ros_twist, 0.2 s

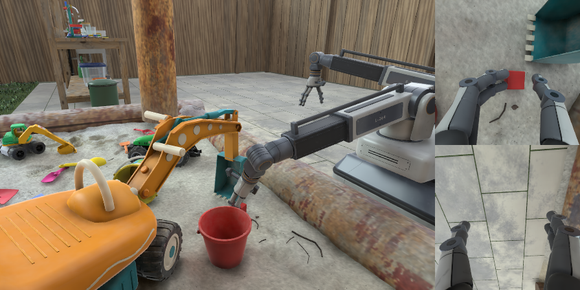R 670 20 268, 0 0 -100, 0 100 0, 126, tips 0 -75 146, 12 74 147, -12 74 147. L 202 760 52, 45 4 -89, 47 -86 19, 43, tips 0 53 152, 12 -5 142, -12 -7 142. Camera -559 1191 601, 85 -39 -35, -42 -91 0

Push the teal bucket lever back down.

right_twist: {linear: {x: 0.000, y: 0.000, z: 0.000}, angular: {x: 0.00, y: 0.00, z: 0.00}}
right_gripper: {position: 0.126}
right_thumb: {thumb_x: 0.000, thumb_y: 0.000, thumb_z: 0.000}
right_index: {index_x: 0.000, index_y: 0.000, index_z: 0.000}
right_middle: {middle_x: 0.000, middle_y: 0.000, middle_z: 0.000}
left_twist: {linear: {x: 0.008, y: 0.010, z: 0.143}, angular: {x: -0.27, y: -0.39, z: 0.79}}
left_gripper: {position: 0.082}
left_thumb: {thumb_x: 0.000, thumb_y: 0.028, thumb_z: -0.016}
left_index: {index_x: 0.000, index_y: -0.117, index_z: 0.017}
left_middle: {middle_x: 0.000, middle_y: -0.112, middle_z: 0.017}
